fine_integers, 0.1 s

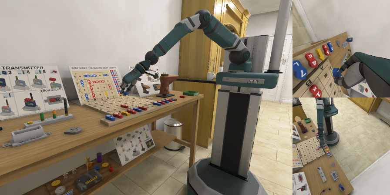R 652 -410 109, 1 -53 -85, 100 3 0, 5, tips 15 32 124, 16 60 125, 7 45 63. Base. Camera 1166 223 250, -72 -66 -21, -68 74 1
65193,-41036,10880,18783,19275,-5385,529,1527,3226,12404,1584,6048,12514,681,4461,6299,0,0,0

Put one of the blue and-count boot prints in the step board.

67325,-44234,7275,18914,19060,-5481,0,1630,4156,12162,1765,5116,12217,679,4468,6297,0,0,1
